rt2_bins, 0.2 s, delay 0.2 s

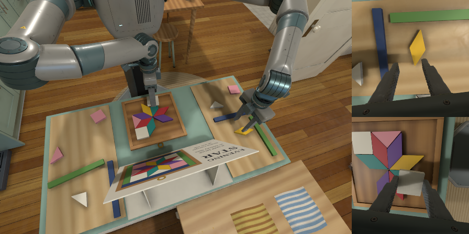R 440 -8 70, 15 -1 -99, -98 15 -15, 52. L 676 330 70, -1 0 -100, 99 10 -1, 50. Base. Camera 903 -82 701, -47 20 -86, 31 95 5

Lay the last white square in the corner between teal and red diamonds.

0 128 130 127 128 128 128 171 129 129 127 128 128 128 155 128 128 128
